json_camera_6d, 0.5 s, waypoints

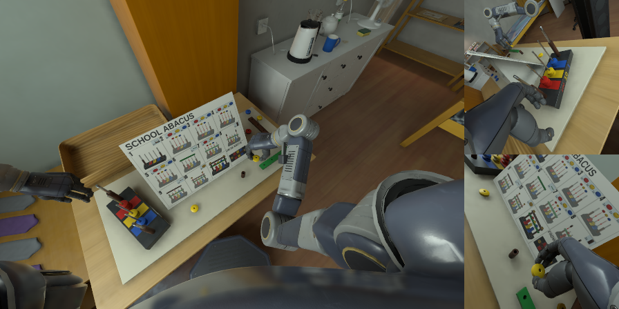R 99 12 690, 1 54 84, -93 -30 19, 22, tips 14 28 124, 24 64 125, 6 66 125, -10 43 56, -22 42 51. L -521 150 573, 0 53 85, -99 11 -7, 46, tips 15 -16 125, 24 -77 125, 6 -77 125, -10 -40 66, -22 -39 60. Base. Head -11 57. Camera 689, 0 -54 -84
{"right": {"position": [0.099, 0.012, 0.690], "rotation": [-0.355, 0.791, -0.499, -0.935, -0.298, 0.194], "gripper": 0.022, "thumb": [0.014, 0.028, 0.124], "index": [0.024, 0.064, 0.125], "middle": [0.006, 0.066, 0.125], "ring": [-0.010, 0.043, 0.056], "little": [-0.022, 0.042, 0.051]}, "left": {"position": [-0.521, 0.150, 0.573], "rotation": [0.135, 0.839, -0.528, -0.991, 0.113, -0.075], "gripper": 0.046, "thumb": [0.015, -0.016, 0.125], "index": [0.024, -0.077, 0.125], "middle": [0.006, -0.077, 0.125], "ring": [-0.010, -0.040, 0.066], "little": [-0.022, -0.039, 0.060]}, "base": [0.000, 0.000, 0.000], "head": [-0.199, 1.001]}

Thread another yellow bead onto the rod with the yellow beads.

{"right": {"position": [-0.012, 0.042, 0.638], "rotation": [-0.296, 0.804, -0.516, -0.955, -0.250, 0.157], "gripper": 0.007, "thumb": [0.016, 0.042, 0.120], "index": [0.023, 0.058, 0.123], "middle": [0.006, 0.059, 0.123], "ring": [-0.011, 0.043, 0.056], "little": [-0.022, 0.042, 0.051]}, "left": {"position": [-0.521, 0.149, 0.574], "rotation": [0.135, 0.838, -0.528, -0.991, 0.113, -0.075], "gripper": 0.045, "thumb": [0.015, -0.017, 0.125], "index": [0.024, -0.077, 0.125], "middle": [0.006, -0.076, 0.125], "ring": [-0.010, -0.040, 0.066], "little": [-0.021, -0.039, 0.060]}, "base": [0.000, 0.000, 0.000], "head": [-0.202, 1.001]}
